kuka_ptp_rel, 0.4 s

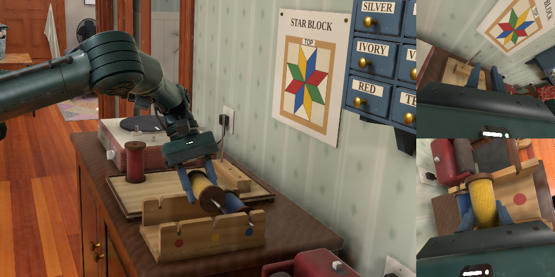R joints 112 19 -125 86 -90 87 -25, 537 -203 101, 16 -51 -85, -98 1 -20, 44. L joints 72 49 -71 115 23 -47 -87, 596 120 222, 89 -37 -25, -20 -83 52, 24. Torso joints 263. Base. Camera 175 -1074 500, 37 88 -28, 92 -38 4

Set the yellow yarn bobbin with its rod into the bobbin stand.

R: GRIP(34.1)
L: PTP_REL {A1 6.36, A2 -6.44, A3 -6.77, A4 -8.32, A5 3.03, A6 -5.02, A7 -13.80}
